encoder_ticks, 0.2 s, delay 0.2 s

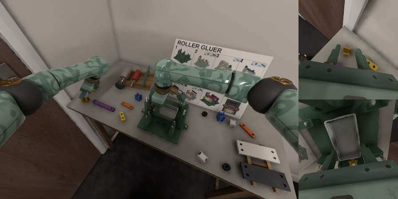R joints 85 17 -88 83 109 -104 34, 522 -53 74, 0 0 -100, -90 43 0, 63. L joints 86 20 -94 46 93 -117 -17, 627 349 64, -4 62 -79, 100 6 0, 43. Torso joints 284. Base. Head 0 49. Camera 167 0 536, 66 0 -75, 0 -100 0
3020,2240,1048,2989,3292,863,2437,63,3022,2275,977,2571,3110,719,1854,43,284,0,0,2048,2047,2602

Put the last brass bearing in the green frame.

3001,2237,1045,2983,3262,881,2427,53,3022,2275,977,2571,3110,718,1854,43,284,0,0,2048,2046,2602
